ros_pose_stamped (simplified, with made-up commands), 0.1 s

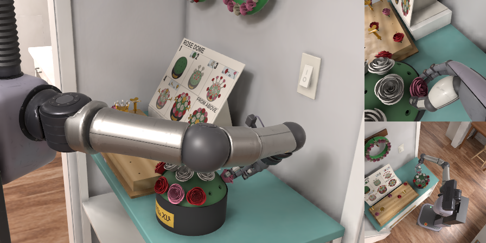R 410 -362 960, -50 64 -59, 84 20 -50, 37, tips 12 13 104, 20 62 105, 6 63 105, -8 36 47. Base. Camera -460 -766 1503, 78 50 -39, 55 -84 3
pose: {position: {x: 0.4104, y: -0.3618, z: 0.9597}, orientation: {x: -0.630, y: -0.631, z: -0.056, w: 0.450}}
gripper: {position: 0.0370}
thumb: {thumb_x: 0.0121, thumb_y: 0.0132, thumb_z: 0.1044}
index: {index_x: 0.0203, index_y: 0.0624, index_z: 0.1054}
middle: {middle_x: 0.0055, middle_y: 0.0632, middle_z: 0.1053}
ring: {ring_x: -0.0083, ring_y: 0.0358, ring_z: 0.0472}
base: {forward: 0.0000, left: 0.0000, turn_left: 0.000}

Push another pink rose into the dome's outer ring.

pose: {position: {x: 0.4094, y: -0.3611, z: 0.9589}, orientation: {x: -0.630, y: -0.631, z: -0.055, w: 0.450}}
gripper: {position: 0.0418}
thumb: {thumb_x: 0.0121, thumb_y: 0.0107, thumb_z: 0.1044}
index: {index_x: 0.0203, index_y: 0.0659, index_z: 0.1054}
middle: {middle_x: 0.0055, middle_y: 0.0667, middle_z: 0.1053}
ring: {ring_x: -0.0083, ring_y: 0.0350, ring_z: 0.0479}
base: {forward: 0.0001, left: 0.0001, turn_left: 0.000}
